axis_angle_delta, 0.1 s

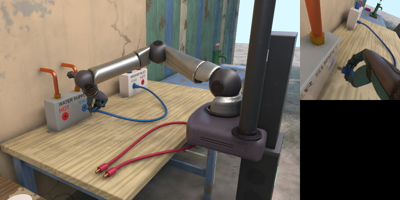R 645 91 66, 34 -4 -94, -1 -100 4, 15, tips 14 33 124, 23 62 125, 7 63 125, -10 43 56, -22 42 51. Base. Camera -169 921 521, 49 -81 -34, -86 -52 0

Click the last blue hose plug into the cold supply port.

position: 1.0 0.0 0.0; rotation: -0.02 0.02 -1.00 2.3; gripper: 0.0; thumb: 0.7 3.5 -1.7; index: -0.3 -1.8 -0.7; middle: -0.1 -1.9 -0.9; ring: 0.0 0.0 0.0; little: 0.1 -0.1 0.1
base: 0.0 0.0 0.0
